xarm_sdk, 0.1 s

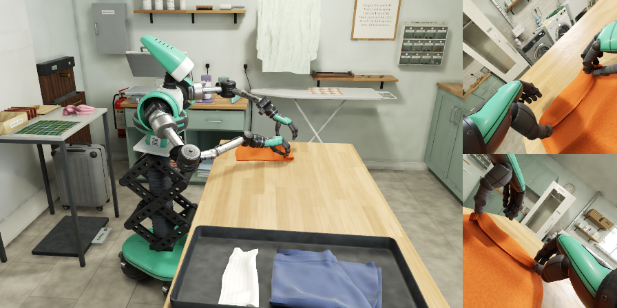R 653 -91 179, 58 17 -80, 76 24 60, 1, tips 17 41 123, 20 57 126, 4 56 126, -13 51 121, -28 53 109. L 662 67 206, 18 -8 -98, -95 26 -19, 65, tips 15 -7 124, 21 -87 125, 4 -86 125, -12 -87 122, -27 -89 109. Base. Camera 605 -1904 879, -11 92 -37, 99 12 0
right.set_servo_cartesian([653.3, -91.0, 179.0, 143.1, 0.7, 107.0])
right.set_gripper_position(5)
right.move_thumb(16.8, 41.0, 122.9)
right.move_index(20.2, 57.5, 125.6)
right.move_middle(3.8, 55.6, 125.7)
right.move_ring(-12.7, 50.7, 121.2)
right.move_little(-27.5, 52.7, 109.0)
left.set_servo_cartesian([662.0, 67.4, 205.8, -168.8, -1.9, -105.9])
left.set_gripper_position(576)
left.move_thumb(14.9, -6.6, 124.2)
left.move_index(21.0, -86.8, 125.1)
left.move_middle(3.8, -86.4, 125.3)
left.move_ring(-12.4, -87.2, 121.8)
left.move_little(-27.3, -89.4, 109.0)
base.move(0.0, 0.0, 0.0)

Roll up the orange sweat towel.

right.set_servo_cartesian([653.1, -91.0, 178.8, 143.1, 0.7, 107.1])
right.set_gripper_position(0)
right.move_thumb(16.4, 53.5, 118.2)
right.move_index(20.0, 48.5, 122.4)
right.move_middle(4.6, 50.3, 123.1)
right.move_ring(-12.6, 51.2, 122.0)
left.set_servo_cartesian([668.4, 60.5, 206.1, -174.7, -2.1, -105.7])
left.set_gripper_position(578)
left.move_thumb(15.1, -7.2, 124.2)
left.move_index(20.9, -87.0, 125.1)
left.move_middle(3.8, -86.6, 125.3)
left.move_ring(-12.3, -87.4, 121.8)
left.move_little(-27.3, -89.4, 108.6)
base.move(0.2, -0.1, 0.0)
